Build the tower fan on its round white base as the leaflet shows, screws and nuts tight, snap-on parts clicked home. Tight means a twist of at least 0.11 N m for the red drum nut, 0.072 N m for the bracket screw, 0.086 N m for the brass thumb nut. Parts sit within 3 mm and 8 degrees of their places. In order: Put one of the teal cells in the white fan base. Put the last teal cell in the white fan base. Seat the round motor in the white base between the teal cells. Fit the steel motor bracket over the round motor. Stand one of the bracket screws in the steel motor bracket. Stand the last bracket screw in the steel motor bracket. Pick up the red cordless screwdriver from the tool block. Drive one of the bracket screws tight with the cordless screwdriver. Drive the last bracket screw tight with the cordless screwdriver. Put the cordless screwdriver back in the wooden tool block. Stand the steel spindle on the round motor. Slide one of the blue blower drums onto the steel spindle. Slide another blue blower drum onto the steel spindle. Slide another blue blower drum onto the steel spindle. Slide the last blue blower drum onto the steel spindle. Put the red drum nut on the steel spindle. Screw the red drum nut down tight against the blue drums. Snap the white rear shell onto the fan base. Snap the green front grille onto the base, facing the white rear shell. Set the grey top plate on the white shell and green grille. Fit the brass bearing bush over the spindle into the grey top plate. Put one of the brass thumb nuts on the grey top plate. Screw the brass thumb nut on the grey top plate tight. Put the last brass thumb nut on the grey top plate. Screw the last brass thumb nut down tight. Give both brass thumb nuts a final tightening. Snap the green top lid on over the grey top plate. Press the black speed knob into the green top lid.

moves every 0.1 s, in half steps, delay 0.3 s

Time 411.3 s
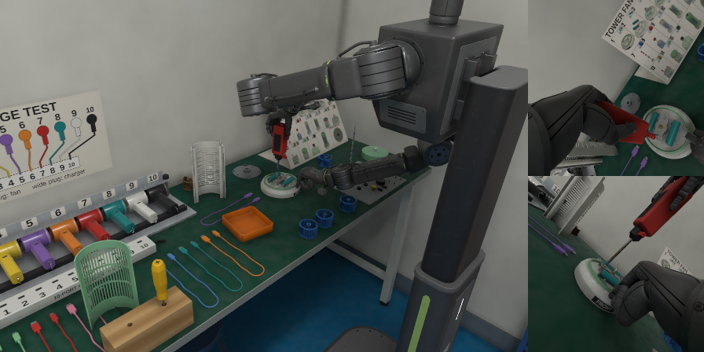C529 R542689569463586535438449560000t517537567i514543605m505537562r491534556l481532550e640631532 L524642576492600496546500411031t528481603i512434605m503440605r490446601l477441592e502581492

L498492502498474500500t486460481r501506498e507474525
L498482502e498466516
L498462502i504529491m502512496r501507498e491454511
L498446500e487442511
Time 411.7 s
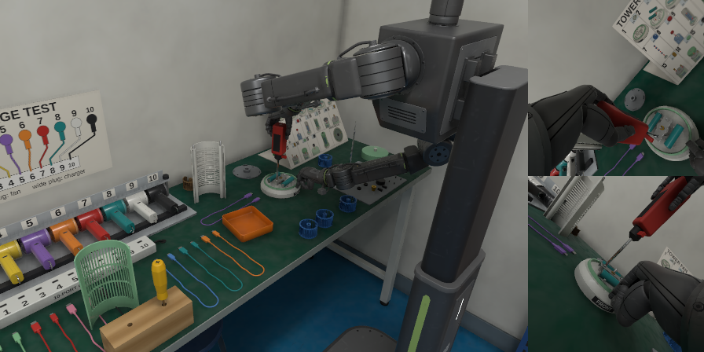C529 R542689569463586535438449560000t517537567i514543605m505537562r491534556l481532550e640631532 L523642577494600495561500421033t523482604i513434605m503438605r489443602l477441592e505581496

L500446500t500457480i501527492m499512496r500506498e487448507
R504510498i500499499 Lt508455479i497523492
L500488498t513455479i497521493r500510497
hold
